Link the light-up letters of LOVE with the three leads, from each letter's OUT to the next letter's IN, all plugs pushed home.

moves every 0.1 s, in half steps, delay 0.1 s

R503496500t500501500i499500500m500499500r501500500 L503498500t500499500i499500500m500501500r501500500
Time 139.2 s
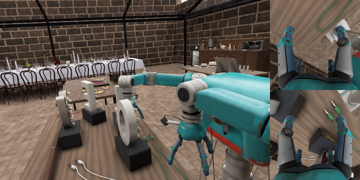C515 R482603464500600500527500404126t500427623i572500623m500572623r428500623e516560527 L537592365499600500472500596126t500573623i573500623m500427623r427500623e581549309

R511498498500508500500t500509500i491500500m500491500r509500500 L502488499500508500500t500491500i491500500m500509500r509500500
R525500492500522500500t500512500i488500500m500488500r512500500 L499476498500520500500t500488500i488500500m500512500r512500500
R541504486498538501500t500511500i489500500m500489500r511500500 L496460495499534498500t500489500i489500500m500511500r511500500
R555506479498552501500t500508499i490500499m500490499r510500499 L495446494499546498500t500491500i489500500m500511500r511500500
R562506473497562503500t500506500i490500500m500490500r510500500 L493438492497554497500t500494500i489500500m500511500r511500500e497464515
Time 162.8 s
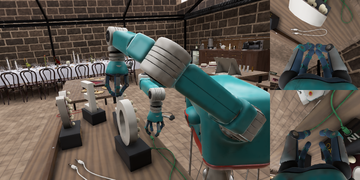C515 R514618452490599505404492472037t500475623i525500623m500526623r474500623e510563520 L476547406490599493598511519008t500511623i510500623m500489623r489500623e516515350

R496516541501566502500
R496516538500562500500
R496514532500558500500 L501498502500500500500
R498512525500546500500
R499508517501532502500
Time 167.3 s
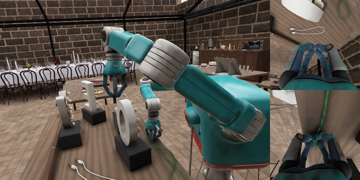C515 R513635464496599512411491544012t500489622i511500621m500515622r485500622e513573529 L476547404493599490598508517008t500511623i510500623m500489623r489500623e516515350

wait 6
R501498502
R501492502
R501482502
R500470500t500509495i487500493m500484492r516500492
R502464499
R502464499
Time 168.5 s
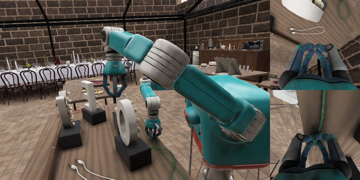C515 R513631464496599512411491544012t500489622i511500621m500515622r486500622e513570530 L476547404493599490598508517008t500511623i510500623m500489623r489500623e516515350

R502468499r516500491
R501476502
R501484502
hold
R502496499
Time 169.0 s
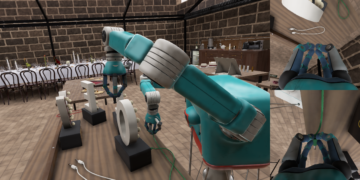C515 R513625464496599512411491544012t500489622i511500621m500515623r485500623e513567530 L476547404493599490598508517008t500511623i510500623m500489623r489500623e516515350

hold
hold
R500490518500488500500 L501498520501502502500t500496500i496500500m500504500r503500500
R498480541500474500500 L499500545503504503500t500495500r504500500
R498472568500460500500 L500500574507508508500i495500500m500504500e496494548
R497468582500450500500 L498500589510510512500t500495500i495500500m500505500r505500500e498494552
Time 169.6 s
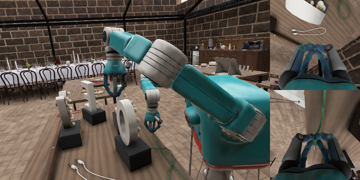C515 R513622469495599512407491535012t500489622i511500621m500515623r485500622e515565534 L475547408492599491598509515004t500508623i509500623m500491623r491500623e515515354

R496472593500444500500 L498500599517510517500t500495500i494500500m500506500r505500500e496498548
R494480600501442502500 L499502603524512522500t500498499i496500499m500503499r503500499
R495488602501440502500 L498502602528512526500t500493497i491500496m500508496r508500496
R495492602501438502500 L498504602532512528500i490500494m500509495r509500495
R495496602501438502500 L498504602536512530500t500492497i490500495r509500496
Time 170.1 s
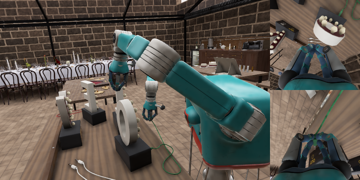C515 R511617494489599508402490484012t500489622i511500621m500515623r486500622e533559560 L473548436475596510597525508001t500507625i507500625m500492624r492500624e514515366

R495500605501438502500 L498504602536514530500
R497504603498438501500t500511494i484500491m500481490r518500490 L498502602538514528500e496508520
R498508602498440501500t500510495i487500492m500484491r516500491 L499502603536512527500t500494496i491500495m500508496r508500496
R498516599501440502500t500511494i484500491m500481490r518500490 L498502602534512524500i492500495m500507496r507500496
R496524590501442502500i485500491m500482490 L497504603531512521500
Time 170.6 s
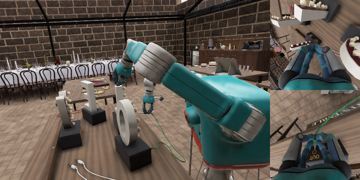C515 R509618526485599500430489429012t500489622i511500621m500515623r486500622e568554578 L471549468453575546587549509000t500506625i507500625m500493624r493500624e512518375

R487524559500456500500 L494504603526512518500m500508496r508500496
R477518525500472500500t500512493i483500490m500480489r520500489 L495504599520512514500
R465514493501486502500t500510495i486500492m500483491r516500491 L495506580515510508500r507500496
R455510475e448518492 L496510559508506503500i492500496
R457508471 L499520533
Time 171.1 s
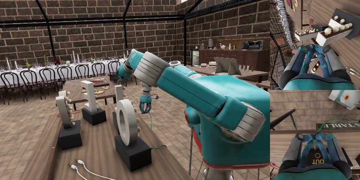C515 R504624535485599495453489412012t500489622i511500621m500515623r486500623e569555578 L470551492450559564581558511000t500506624i507500624m500493624r493500624e511524388

R466506476r517500491 L502528514501502502500
R484502487 L503530503t500495497
L503526500m500507496
R502496499 L502520499
L504518499i493500496r506500497
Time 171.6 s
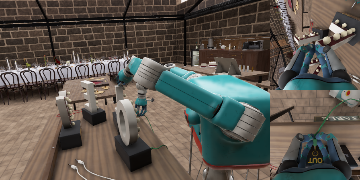C515 R496626531485599496453489412012t500489622i511500622m500515623r486500623e560558576 L469558497450557565581558510000t500507624i507500624m500493624r493500624e510528392

L503526500t500489493i484500490m500516490r514500491
L503532500t500483489i475500483m500524483r522500484
L503532500t500481488i473500481m500526481r524500482
Li473500481
hold
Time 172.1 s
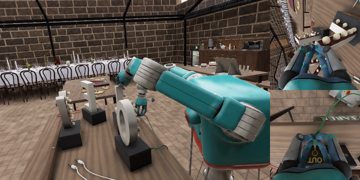C515 R497626530485599496453489412012t500489622i511500622m500515623r486500623e560558576 L469558497450555566580560511000t500505623i506500624m500494623r495500623e510528391

hold
Lt500481488m500526482r524500483
hold
R497498503
Li473500480m500526481r524500482
